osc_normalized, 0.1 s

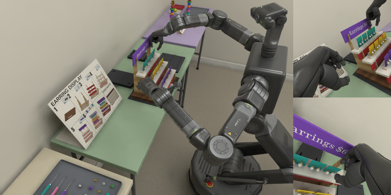R 643 -67 258, 14 3 -99, 98 -13 14, 17, tips 15 24 124, 15 70 125, 6 43 74, -10 40 66, -21 39 60. L 509 292 224, 30 -48 -82, -78 37 -50, 30, tips 15 -25 125, 21 -70 126, 4 -69 125, -13 -70 121, -28 -72 109. Base. Camera 106 1131 977, 34 -68 -66, -89 -45 0

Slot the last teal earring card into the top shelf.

[-0.108, -0.089, 0.040, 0.000, 0.000, 0.000, 0.63, 0.000, 0.000, 0.000, 0.000, 0.000, 0.000, 0.000, 0.000, 0.000, 0.000, 0.000, 0.000, 0.000, 0.000, 0.000, -0.001, -0.002, 0.001, 0.000, 0.000, 0.000, 0.36, 0.000, 0.000, 0.000, 0.000, 0.000, 0.000, 0.000, 0.000, 0.000, 0.000, 0.000, 0.000, 0.000, 0.000, 0.000, 0.000, 0.000, 0.000]
